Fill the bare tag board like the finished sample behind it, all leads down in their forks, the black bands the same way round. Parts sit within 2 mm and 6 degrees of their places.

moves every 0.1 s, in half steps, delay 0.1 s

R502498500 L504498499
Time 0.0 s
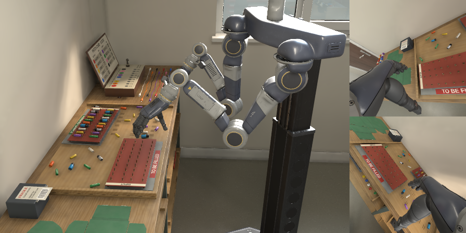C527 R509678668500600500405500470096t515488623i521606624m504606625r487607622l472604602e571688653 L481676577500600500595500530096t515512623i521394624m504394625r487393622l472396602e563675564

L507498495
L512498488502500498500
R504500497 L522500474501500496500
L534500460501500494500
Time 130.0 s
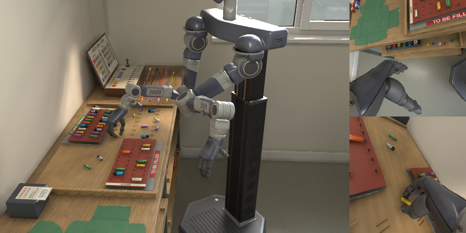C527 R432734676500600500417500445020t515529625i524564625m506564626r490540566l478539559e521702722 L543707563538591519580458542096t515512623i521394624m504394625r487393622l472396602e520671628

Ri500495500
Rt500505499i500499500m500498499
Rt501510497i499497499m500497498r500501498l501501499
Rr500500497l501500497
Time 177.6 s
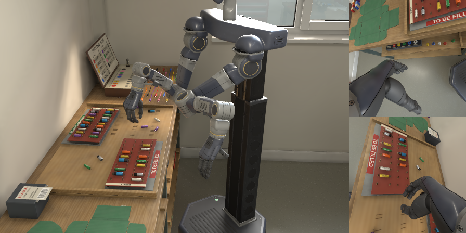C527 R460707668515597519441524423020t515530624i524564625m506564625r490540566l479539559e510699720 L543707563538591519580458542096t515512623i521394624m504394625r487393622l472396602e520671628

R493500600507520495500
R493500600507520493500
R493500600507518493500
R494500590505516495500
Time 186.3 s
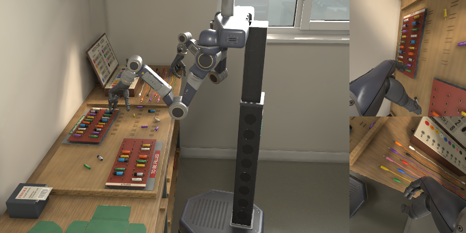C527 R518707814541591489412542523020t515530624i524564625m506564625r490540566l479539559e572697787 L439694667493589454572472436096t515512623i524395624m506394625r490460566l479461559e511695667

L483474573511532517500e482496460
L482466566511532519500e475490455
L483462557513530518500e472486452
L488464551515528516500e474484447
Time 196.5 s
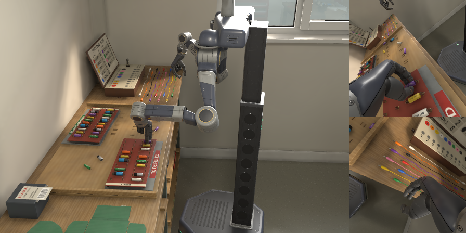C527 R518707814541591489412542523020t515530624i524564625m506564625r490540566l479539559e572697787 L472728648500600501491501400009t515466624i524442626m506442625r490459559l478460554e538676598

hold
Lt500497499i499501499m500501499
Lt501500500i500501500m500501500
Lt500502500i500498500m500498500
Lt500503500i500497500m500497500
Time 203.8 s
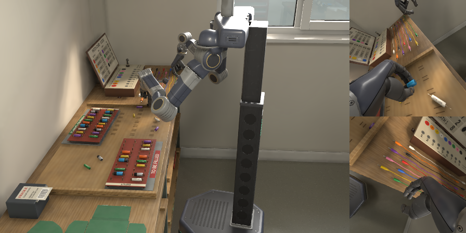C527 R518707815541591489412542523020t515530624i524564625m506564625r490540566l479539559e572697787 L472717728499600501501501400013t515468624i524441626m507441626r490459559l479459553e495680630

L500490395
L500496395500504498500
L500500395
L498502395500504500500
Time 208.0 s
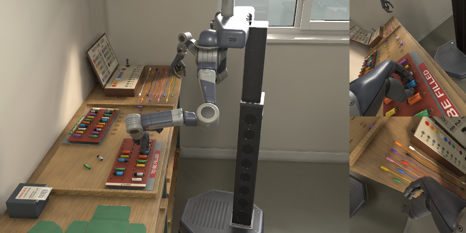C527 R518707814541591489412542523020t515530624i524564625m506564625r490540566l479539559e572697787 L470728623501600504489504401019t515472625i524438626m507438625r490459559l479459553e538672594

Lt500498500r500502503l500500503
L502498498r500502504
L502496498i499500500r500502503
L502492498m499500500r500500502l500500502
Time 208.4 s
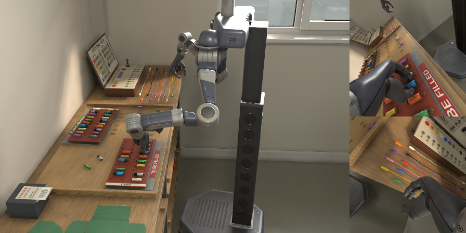C527 R518707814541591489412542523020t515530624i524564625m506564625r490540566l479539559e572697787 L470728623501600504489504401022t515472625i524434626m507435625r490460562l478459556e538671594

L502488498r500500502
L502480500
L502468500r500500502l500501501
L503460504500498500500r500499501e504484489
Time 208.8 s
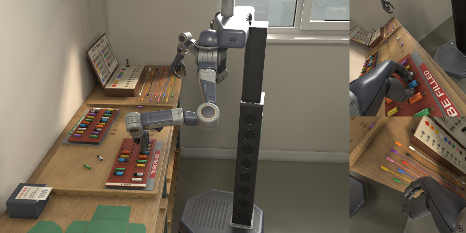C527 R518707814541591489412542523020t515530624i524564625m506564625r490540566l479539559e572697787 L470725623501600504489504401021t515471625i523435626m506435626r490461565l478459558e538671594

L502458510500492500500r500499501e507486491
L498464525500484500500l501501501e512496496
L496476541498476500500
L493486560498468500500
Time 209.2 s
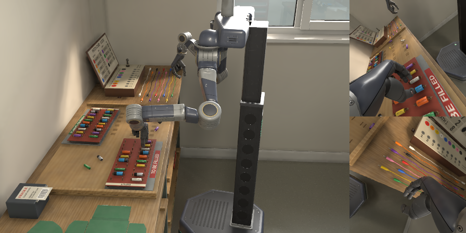C527 R518707814541591489412542523020t515530624i524564625m506564625r490540566l479539559e572697787 L470717625500600504496504400021t515471625i523435626m506435626r490460566l478460559e540668592

L489492575500464500500
L489498583500462500500
L489500587500462500500e507526521
L487498587500462502500
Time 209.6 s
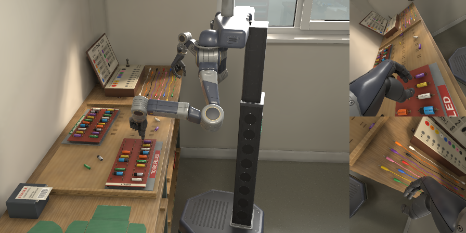C527 R518707814541591489412542523020t515530624i524564625m506564625r490540566l479539559e572697787 L467715641500600503522503402021t515471625i523435626m506435626r490460566l479461559e543674596

L487498585500462500500
L489498585500462500500
L489498587500464500500
L487498585500462500500
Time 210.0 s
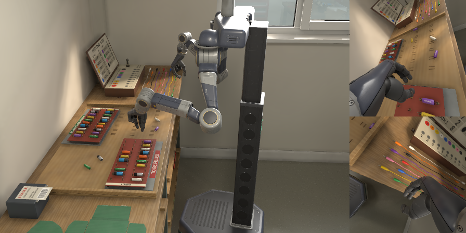C527 R518707814541591489412542523020t515530624i524564625m506564625r490540566l479539559e572697787 L464715659499600502548502413021t515471625i523435626m506435626r490460566l479461559e542680601

L487498585500462500500
L489498585500462500500
L489498585500462500500
L487498585500462500500
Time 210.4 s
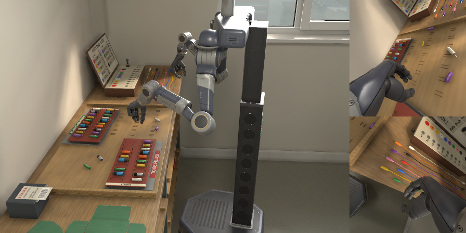C527 R518707814541591489412542523020t515530624i524564625m506564625r490540566l479539559e572697787 L461715678499600502571502429021t515471625i523435626m506435626r490460566l479461559e535687610

L487498585500462500500
L487502583500462500500
L487506583498462500500
L489512583498462500500e431500563
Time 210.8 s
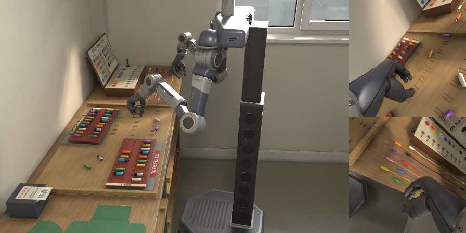C527 R518707814541591489412542523020t515530624i524564625m506564625r490540566l479539559e572697787 L457715697500600501588501452021t515471625i523435626m506435626r490460566l479461559e524694626

L489520585500462502500e429492564
L487528587502462502500e432486569
L487534587502462500500
L490534578500464500500
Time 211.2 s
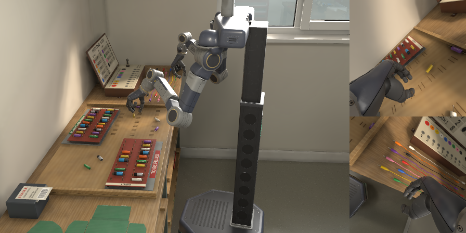C527 R518707814541591489412542523020t515530624i524564625m506564625r490540566l479539559e572697787 L454719716500600500598500480021t515471625i523435626m506435626r490460566l479461559e509693641

L494530566500466500500
L496522549502472502500
L499514531502482502500
L500508514502490500500
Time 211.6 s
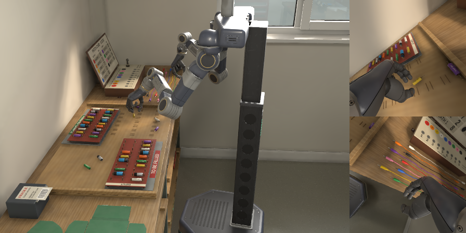C527 R518707815541591489412542523020t515530624i524564625m506564625r490540566l479539559e572697787 L452726731500600500600500505021t515471625i523435626m506435626r490460566l479461559e500689657

hold
hold
hold
hold
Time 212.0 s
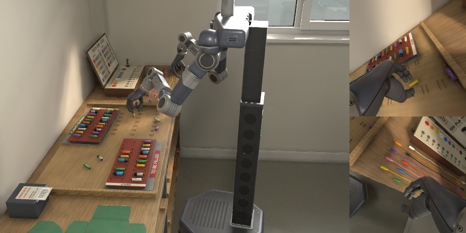C527 R518707814541591489412542523020t515530624i524564625m506564625r490540566l479539559e572697787 L451727733500600501600500509021t515471625i523435626m506435626r490460566l479461559e499689659

hold
L501500496
hold
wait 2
L490508500500502500500
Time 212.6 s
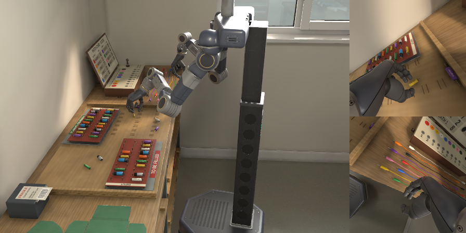C527 R518707815541591489412542523020t515530624i524564625m506564625r490540566l479539559e572697787 L451728733500600501600500509021t515471625i523435626m506435626r490460566l479461559e499689659

L482516501500504500500
L488524498
L495526497500502500500
L502522498
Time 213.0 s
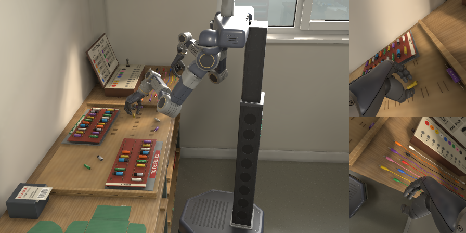C527 R518707815541591489412542523020t515530624i524564625m506564625r490540566l479539559e572697787 L449731733500600501600500507021t515471625i523435626m506435626r490460566l479461559e499689659

L502514498
hold
Li501500500
hold
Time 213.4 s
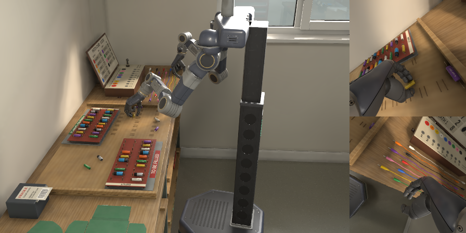C527 R518707814541591489412542523020t515530624i524564625m506564625r490540566l479539559e572697787 L449734733500600501600500507021t515471625i524435626m506435626r490460566l479461559e500689659

hold
Lt500494500i500506500m500505500
hold
Li500507500m500505500
Li499504499m500501499
L506504499t501494498i499507498m500503499r500500498l500500499
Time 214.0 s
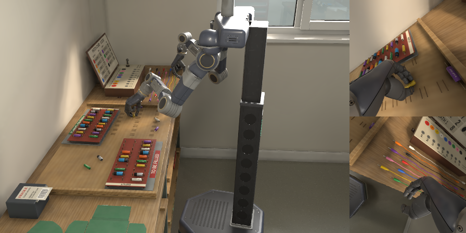C527 R518707815541591489412542523020t515530624i524564625m506564625r490540566l479539559e572697787 L448734733500600501600500507013t515467625i524438626m506439626r490460566l479461559e500689659

L506504499t501494498m500503499r500500497l500500497
hold
Lm500503499r500500497
L504500497r500500497l501499498
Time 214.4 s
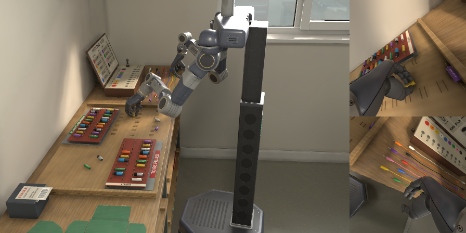C527 R518707815541591489412542523020t515530624i524564625m506564625r490540566l479539559e572697787 L448734733500600501600500507008t515464624i524441626m506441625r490460563l478461557e500689659

L504496497l501499498e492494499
L504486497
L502472498r500499498l500499498
L501464494500498500500
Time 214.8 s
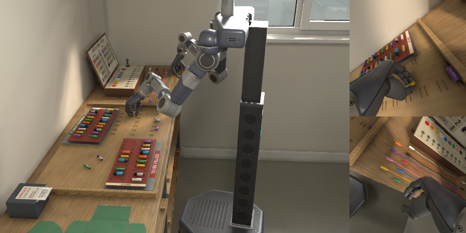C527 R518707815541591489412542523020t515530624i524564625m506564625r490540566l479539559e572697787 L449734733500600500600500507007t515464624i524442626m506442625r490460561l479460555e499688659

L501456484500494500500
L501452467500490500500
L500452447500484500500
L499456425500478500500
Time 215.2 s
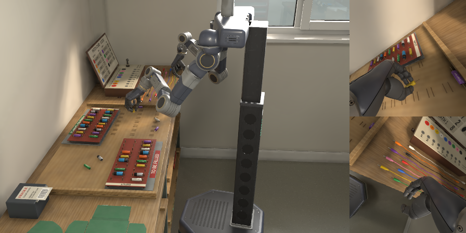C527 R518707815541591489412542523020t515530624i524564625m506564625r490540566l479539559e572697787 L449724729500600501599500511007t515464624i524442625m506442625r490459559l479459553e498688658

L497462405500474500500e516510457
L498472395500474500500e525514452
L499482391500474500500e535518454
L500490393498474500500e542518457
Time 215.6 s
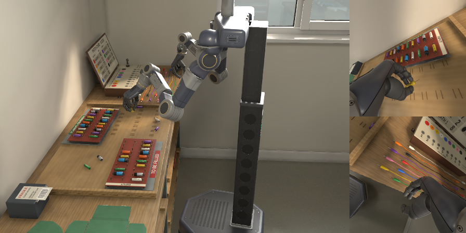C527 R518707815541591489412542523020t515530624i524564625m506564625r490540566l479539559e572697787 L448716711500600501596500529007t515464624i524442625m506442625r490459559l479459553e503691649

L498496393498474498500e545518463
L498500393500474498500e548518468
L500502393500474500500e548516472
L500500393498474500500
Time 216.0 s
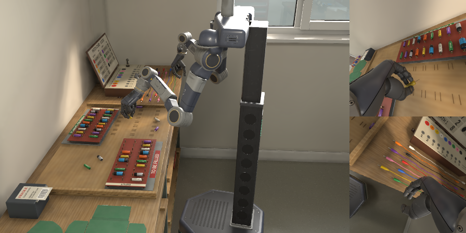C527 R518707814541591489412542523020t515530624i524564625m506564625r490540566l479539559e572697787 L447715687500600501588499547007t515464624i524442625m506442625r490459559l479459553e513695640

L498500393498476500500
L498500393500476500500
L498500393500474500500
L498500395498474500500e524502486
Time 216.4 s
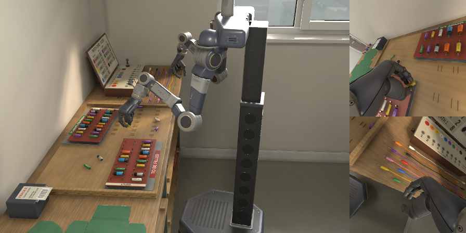C527 R518707814541591489412542523020t515530624i524564625m506564625r490540566l479539559e572697787 L447715664500600501578499563007t515464624i524442625m506442625r490459559l479459553e524698637

L500500395498474500500e518500485
L500500393500474500500e514500486
L500500393500474500500e508498487
L498500393498474500500e503494483
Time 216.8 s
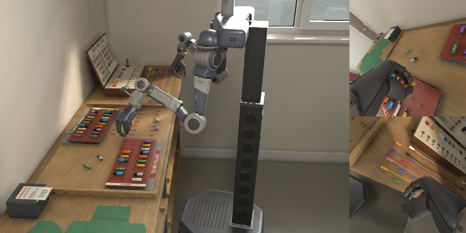C527 R518707814541591489412542523020t515530624i524564625m506564625r490540566l479539559e572697787 L446715641500600501564499577007t515464624i524442625m506442625r490459559l479459553e529699634

L498500395498474500500e499492480
L498500395500474500500e494490477
L500500395500474500500e490488473
L500498395500474500500e487486470
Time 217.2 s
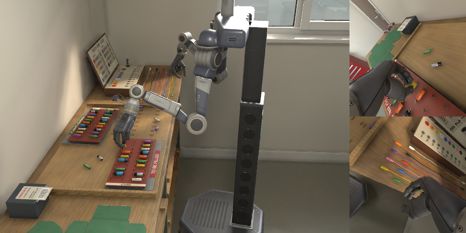C527 R518707814541591489412542523020t515530624i524564625m506564625r490540566l479539559e572697787 L446715617500600501547499588007t515464624i524442625m506442625r490459559l479459553e529697630

L500498395498474500500e485484468
L498502393498476500500e483480468
L498506395500476500500e481478469
L499512405500474500500t500495499i500502500m500503499r500499500e481480471
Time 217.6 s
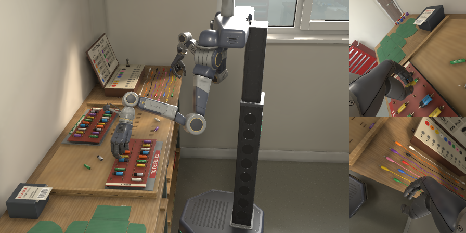C527 R518707814541591489412542523020t515530624i524564625m506564625r490540566l479539559e572697787 L445716594500600501529499596007t515464624i524442625m506442625r490459559l479459553e526693623

L500520421498476500500
L501524441498480502500
L502526463500486502500
L501522482
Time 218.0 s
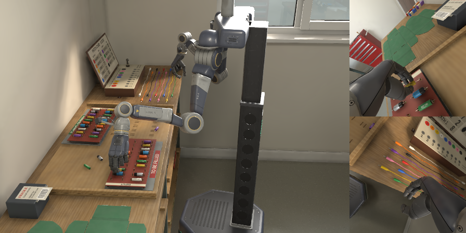C527 R518707814541591489412542523020t515530624i524564625m506564625r490540566l479539559e572697787 L445720576500600501512499599007t515464624i524442626m506442625r490458559l479459553e523690618

L501514494498498500500
hold
L502502502
hold
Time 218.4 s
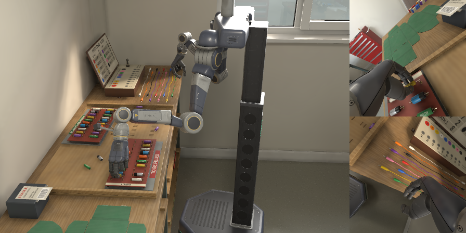C527 R518707814541591489412542523020t515530624i524564625m506564625r490540566l479539559e572697787 L445724573500600501509499600007t515464624i524442626m506442625r490458559l479459553e522690618

L502498502
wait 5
L502498502
hold
L502498502
hold
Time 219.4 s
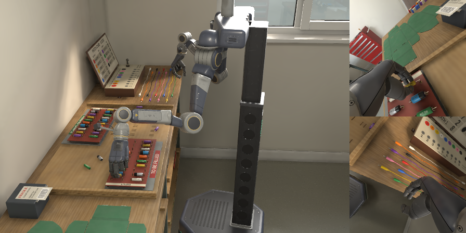C527 R518707814541591489412542523020t515530624i524564625m506564625r490540566l479539559e572697787 L445724574500600500509500600007t515464624i524442626m506442625r490458559l479459553e522690618

hold
L500502498500496500500
L498506498500494500500
L498512498
L502516500
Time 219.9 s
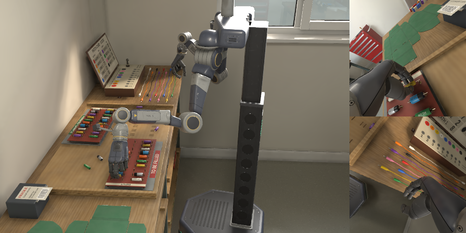C527 R518707814541591489412542523020t515530624i524564625m506564625r490540566l479539559e572697787 L444725574500600500506500600007t515464624i524442626m506442625r490458559l479459553e521690618

L502514500
L502510500
L502506500
L502504500
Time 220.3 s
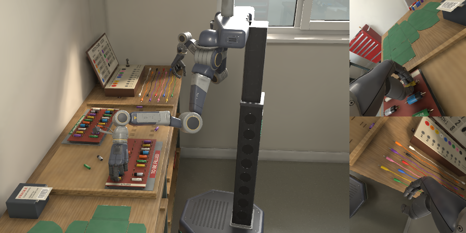C527 R518707814541591489412542523020t515530624i524564625m506564625r490540566l479539559e572697787 L444728574500600500506500600007t515465624i524442626m506442625r490458559l479459553e522690619

hold
hold
hold
Lt500497499i500501499m500501499
Lt500501500i500501500m500501500
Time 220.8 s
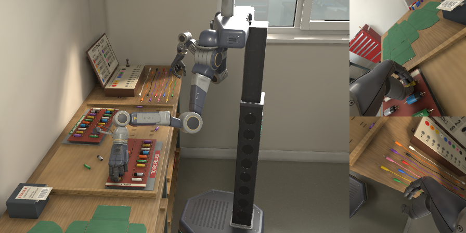C527 R518707814541591489412542523020t515530624i524564625m506564625r490540566l479539559e572697787 L444728574500600500506500600007t515465624i524442626m506442625r490458559l479459553e522690619

Lt500502500i500498500m500498500
Lt500503500i500497500m500497500
Lt500503500i500495500m500495500
Lt500503500m500497500
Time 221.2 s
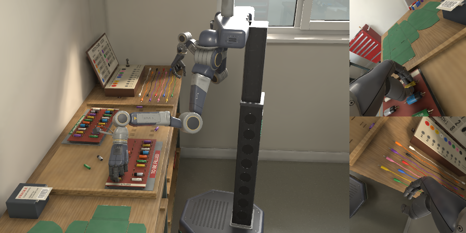C527 R518707814541591489412542523020t515530624i524564625m506564625r490540566l479539559e572697787 L444728574500600500506500600012t514467624i524440626m506440625r490458559l479459553e522690619

Lt500501500i500497500r500500502l500500502
Lr500500503
L502496502r500499504l501502503
L502490502r500500502l501502503
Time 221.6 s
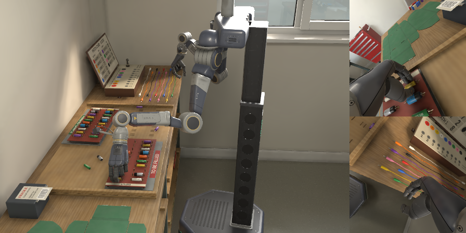C527 R518707814541591489412542523020t515530624i524564625m506564625r490540566l479539559e572697787 L444728574500600500506500600017t514469624i524437626m506438625r490458561l478459555e522690619

L502480500r500500502l500502503
L502468500i499501500l500500502
L501460504500502500500r500500502l500500502
L498458510500506500500r500501501e496490488
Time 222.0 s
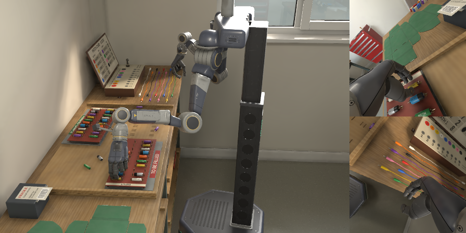C527 R518707814541591489412542523020t515530624i524564625m506564625r490540566l479539559e572697787 L444723574500600500507500600016t514469624i524437626m506438625r490458564l479461558e521690618

L494466523500514500500
L487476536500524500500r500501501
L478486554500532500500
L470494569500534500500
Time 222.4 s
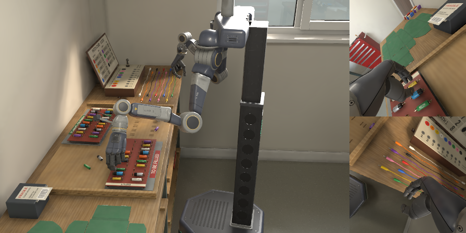C527 R518707814541591489412542523020t515530624i524564625m506564625r490540566l479539559e572697787 L441716580500600500520500598016t514469624i523438626m506438625r490459565l479461559e521689618

L466498580500536500500
L466498582500536500500
L466502580502536502500e495502507
L468506578502536502500e495500505
